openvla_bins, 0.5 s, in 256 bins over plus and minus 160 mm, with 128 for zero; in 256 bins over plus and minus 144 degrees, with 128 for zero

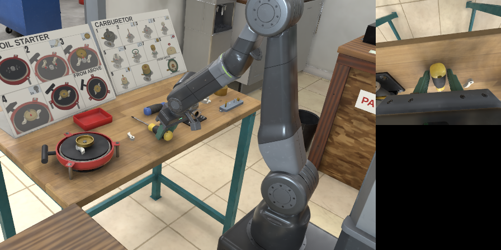R -78 27 1235, -37 61 70, -69 32 -65, 41. Base. Camera 669, 8 -86 -50

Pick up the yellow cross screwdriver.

129 128 128 128 128 128 80 128 128 128
